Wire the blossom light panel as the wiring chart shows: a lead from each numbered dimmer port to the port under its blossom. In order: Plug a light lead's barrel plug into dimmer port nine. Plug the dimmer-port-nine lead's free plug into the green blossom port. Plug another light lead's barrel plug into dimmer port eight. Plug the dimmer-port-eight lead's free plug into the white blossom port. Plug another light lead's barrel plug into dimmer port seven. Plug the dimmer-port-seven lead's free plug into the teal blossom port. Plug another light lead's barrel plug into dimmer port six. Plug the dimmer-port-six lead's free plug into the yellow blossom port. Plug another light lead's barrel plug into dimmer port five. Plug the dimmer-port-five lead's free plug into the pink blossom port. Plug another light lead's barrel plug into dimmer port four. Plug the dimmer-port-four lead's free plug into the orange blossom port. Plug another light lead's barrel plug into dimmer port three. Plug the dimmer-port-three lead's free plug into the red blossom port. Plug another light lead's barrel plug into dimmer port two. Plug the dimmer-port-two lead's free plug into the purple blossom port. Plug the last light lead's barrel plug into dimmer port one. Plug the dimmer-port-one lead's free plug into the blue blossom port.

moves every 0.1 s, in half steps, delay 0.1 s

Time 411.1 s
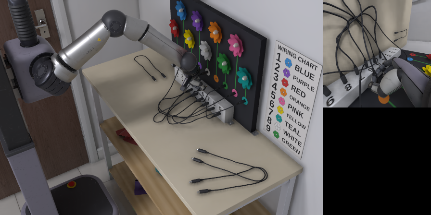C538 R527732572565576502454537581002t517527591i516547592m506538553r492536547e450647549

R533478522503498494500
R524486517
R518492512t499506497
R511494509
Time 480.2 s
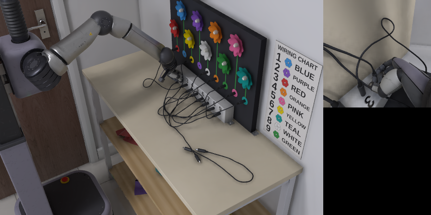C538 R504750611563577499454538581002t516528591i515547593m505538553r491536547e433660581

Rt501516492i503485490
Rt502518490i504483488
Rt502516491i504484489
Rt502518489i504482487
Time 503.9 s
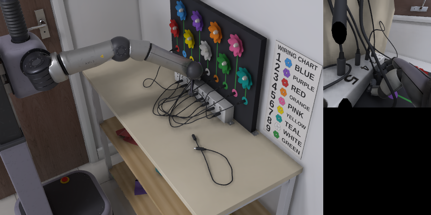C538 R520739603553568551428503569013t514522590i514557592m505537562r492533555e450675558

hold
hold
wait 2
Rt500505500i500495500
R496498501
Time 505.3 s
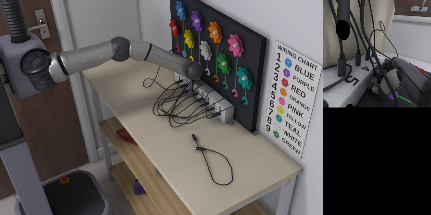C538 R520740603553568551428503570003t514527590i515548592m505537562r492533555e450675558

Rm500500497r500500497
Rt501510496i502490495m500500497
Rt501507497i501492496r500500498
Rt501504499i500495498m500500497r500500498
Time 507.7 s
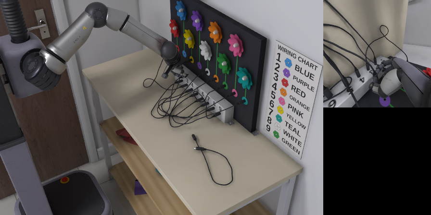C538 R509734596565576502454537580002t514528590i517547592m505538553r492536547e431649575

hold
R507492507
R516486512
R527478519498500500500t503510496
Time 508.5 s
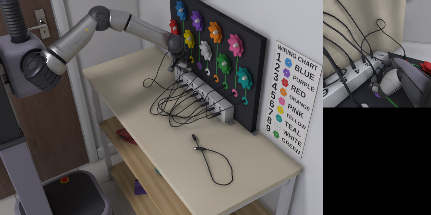C538 R516729600565576502454538580002t515528590i517547592m505538553r492536547e434654576

R516492512
R511494509
R509498507
R507498505
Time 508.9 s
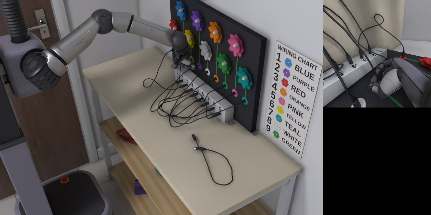C538 R519728602565576501454538580002t515528590i517547592m505538553r492536547e435657576

R507498505
R505498505
R505498505
R503496504
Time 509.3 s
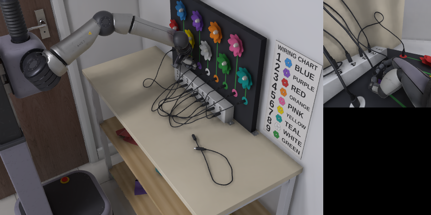C538 R520728603565576501454538580002t515528590i517547592m505538553r492536547e436658575

R501496504
hold
R498496502
hold
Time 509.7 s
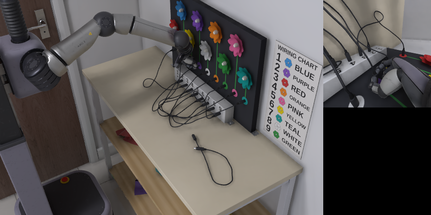C538 R520728603565576501454538580002t516528590i517547592m505538553r492536547e436659575

hold
Rt502515492i501485490r500500501
Rt502514493i501487491
R500498502t502509496i500491494r499500500
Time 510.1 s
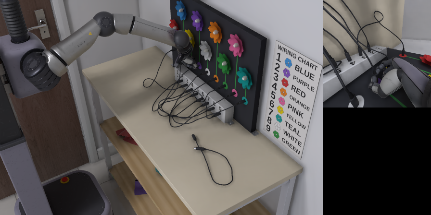C538 R520728603565576501454538580002t516528590i516547592m505538553r492536547e436659576

R504496501t502510495r500500499
R508494501t502512494i503489493
R510496499t502514493i503487492
R512498498t501515492i503485491
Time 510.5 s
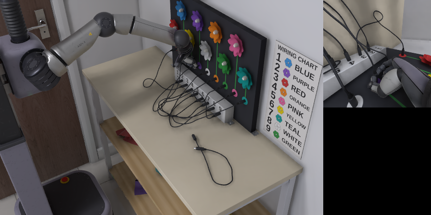C538 R521727604565576501454538580002t518528590i515548592m505538553r492536546e437659575

R514500498t501517491i504484489
R514500500t500518489i504482487
R514500502
R515498504
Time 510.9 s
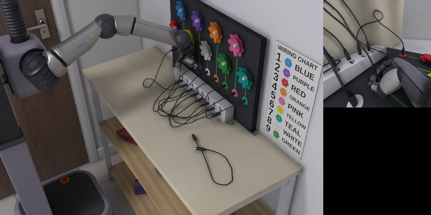C538 R522728604564577501454538580002t519529590i516548592m505538553r492536546e438661575

R515498504
R517498504
R517496504
R516496502t497516491
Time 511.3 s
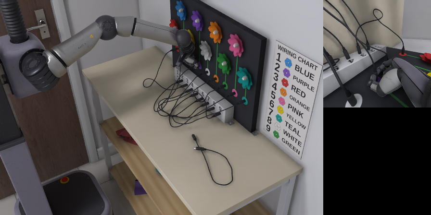C538 R522728605564577501454538580001t520529589i516548592m505538553r492536546e438662575

R516496500t497517490
hold
R516498498
hold
R514500500
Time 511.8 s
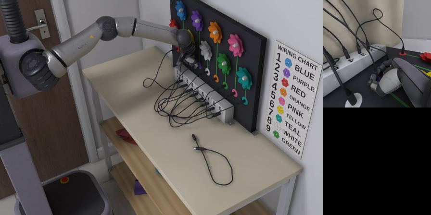C538 R523728605564577501454538580000t521530589i516549592m505538553r492536546e439663574

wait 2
R506500501
R500500500
R498500498
hold
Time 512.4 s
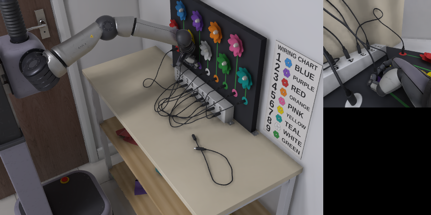C538 R522728605565576501454538580000t520530589i515548592m505538553r492536546e438661575

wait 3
R500498500
hold
hold
R498496498t498514492i504483489
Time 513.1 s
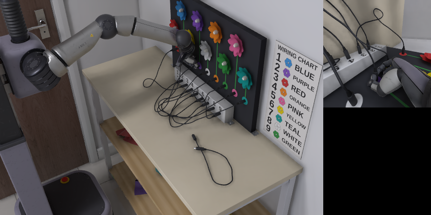C538 R522728604565576501454538580000t519530589i515548592m505538553r492536546e438661575

R496496497t498512493i503484490
R496494497t498511494i503485491
R497494496t498510494i503486491
Rt498508496i502488493
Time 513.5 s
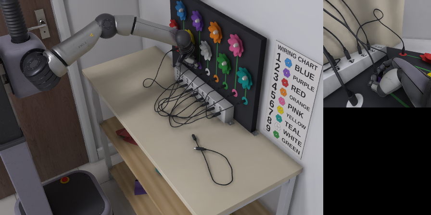C538 R522728604565576501454538580001t518530590i516548593m505538553r492536546e437660575

R498494498t498509495i502488492
Rt499509495
Rt499507496i501489493
Rt499504498i499493496
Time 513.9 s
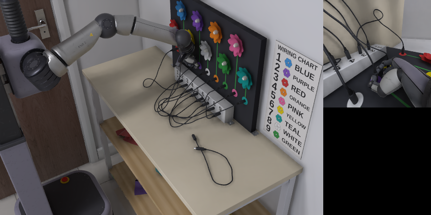C538 R522727604565576501454538580001t517529589i517548592m505538553r492536546e437660575

Rt500503499i500494497
Rt500505498i501493496
Rt501507497i502491495r500500501
Rt501512494i503487491m500500501
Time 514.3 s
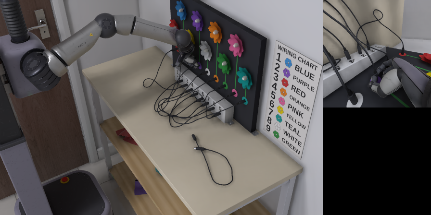C538 R522727604565576501454538580002t517528590i515548593m505538553r492536546e437660575

R500498500t501517491i504483488
R502496502t501518489i504481486
R506496501
R508496501m500500499
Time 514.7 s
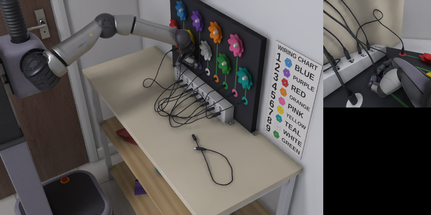C538 R522727604564576501454538580002t518529589i515549592m505538554r492536547e437660575

R512496500t501518490
R514498500
R516500500
R518502502
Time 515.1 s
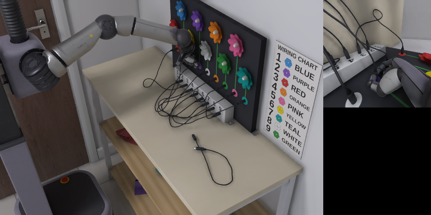C538 R522727604564577501454538580001t520530589i516549592m505538553r492536547e438662575

R521502503
R521500503t497516490
R521498503
R523498505
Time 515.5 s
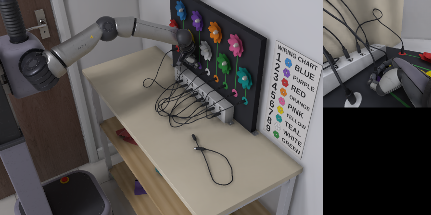C538 R523727605564577502453537580000t522531589i516549592m505538553r492536547e439663574

R525496505
hold
R527496503
R527498503
hold
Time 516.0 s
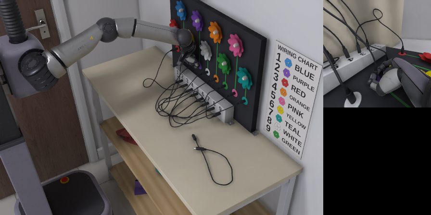C538 R523727605564576502453538580000t522531589i516549592m505538553r491536547e440664574

hold
R525498505
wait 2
R512498500
R499500496
R497500496
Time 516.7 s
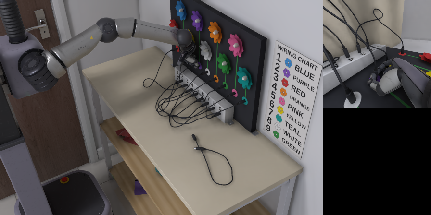C538 R523727605565576502453538580000t522531589i516549592m505538553r491536547e439662575

R497500496
R497498496
hold
hold
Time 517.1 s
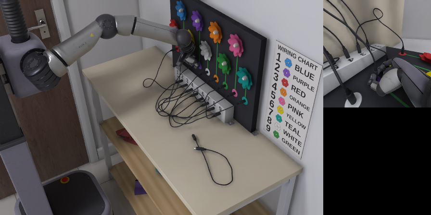C538 R523727605565576501454538580000t520531589i515549593m505538553r492536547e438661575

hold
hold
Rt498508496i502489494
Rt501500500i500499500
Rt500498500i500501500
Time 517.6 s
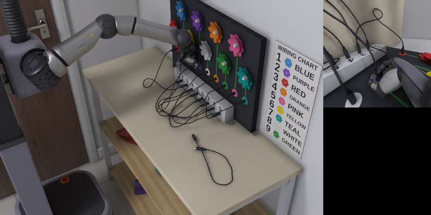C538 R522727604565576501454538580000t520531590i515549593m505538553r492536547e438661575

Rt500497500i500503500
Rt500496500i500503499
Rt498495500i499505499m500499502r500499502
Rt496497500i499503499m500499506r500499504
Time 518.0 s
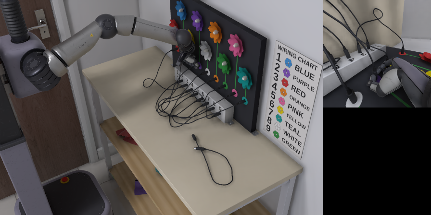C538 R523727604565576501454538580006t520527590i515553592m505538553r492536547e438661575

Rt496498501m500498506r500499504
Rt496500501m500499506r500499505
Rm500500504r500499504
R496500501m500501503r500500502
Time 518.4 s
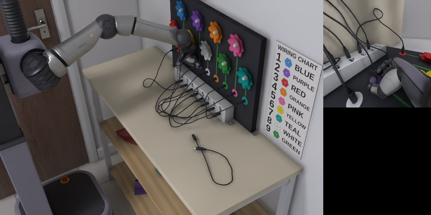C538 R523727604565576501454538580008t516524590i514555592m505536560r492534553e438661575

R492504499502498498500t499500500r500500502
R490506497i500499500
R487508496501498496500
R487506496
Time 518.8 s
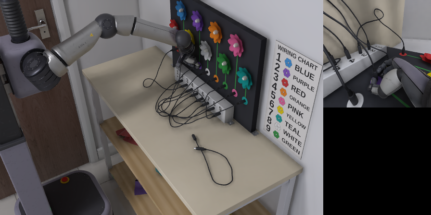C538 R522728604565576502454538580008t514525591i514555592m505537562r492534555e437660575

hold
hold
hold
R498496500t500503500i500496500
R496494501t500504500i501495500
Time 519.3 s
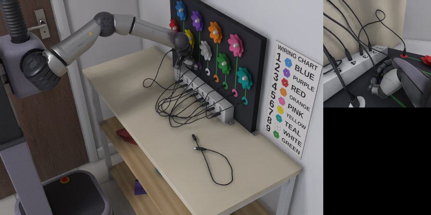C538 R521729603566575502454538580008t514525591i515554592m505537562r492534555e436659576

Ri501495500
Ri501495500
Rt500498499i500499499
Rt500502498i500496497r500500499
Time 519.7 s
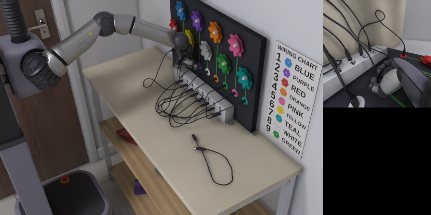C538 R521729603566575502454538580003t514527591i515549593m505537562r492534555e436659576

R498496500t501507496i501493495m500500497r500500497
R498494500t502510495i502491495
hold
Rt501509496i501491496m500500497r500500498
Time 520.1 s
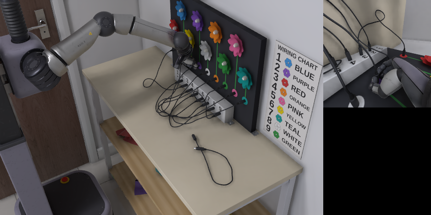C538 R521728603566575502454538580001t515528589i516547590m506537559r492534553e436659576

Rt500506498i500494498r500500498
Rt501503499i501497499m500500497r500500498
Rm500500497r500500498
Rt501505498i501495498r500500498
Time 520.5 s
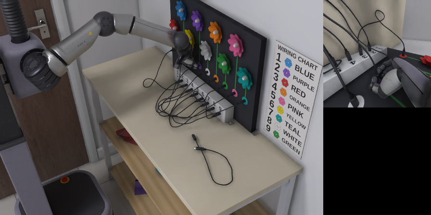C538 R521728603566575502454538580002t515528590i516548591m506537556r492534551e436658576

R498498498t501508496i501493496m500500498r500501498
R500500498i501492496m500501498r500501498
R502498498t501509496i502491496
R504496499r500501499
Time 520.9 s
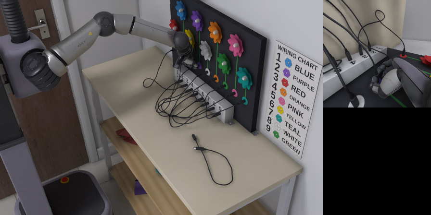C538 R521728603566575502454538580002t515528589i516547591m506538553r492535548e436659575

R506496501i501492496
R506498501r500501499
R508500503t501511495i500490494
R510500503t502513494i502488493
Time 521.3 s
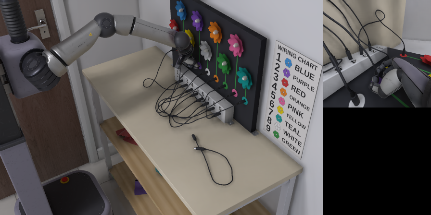C538 R522728603566575503454538580001t514528589i516547591m506538553r492536547e437660575

R513500504t502514493i502487492
R513498506t502516492i503485490
R511498509t503517492i504484489
R512496511t503517491i503483488
